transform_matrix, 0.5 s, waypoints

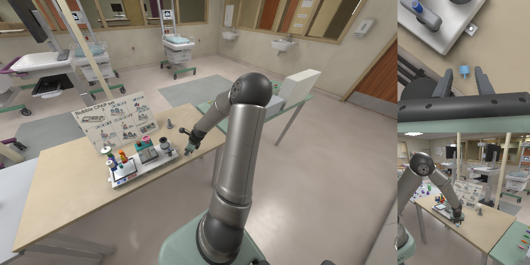R 482 -104 46, 29 25 -92, 67 -74 0, 39. Base. Camera 2 107 707, 61 -38 -69, -52 -85 0
matrix: 0.685 0.670 0.285 0.482 0.620 -0.742 0.254 -0.104 0.382 0.003 -0.924 0.046; gripper: 0.039
base: 0.000 0.000 0.000

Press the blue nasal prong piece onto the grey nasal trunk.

matrix: 0.686 0.670 0.284 0.486 0.621 -0.742 0.253 -0.101 0.381 0.003 -0.925 0.016
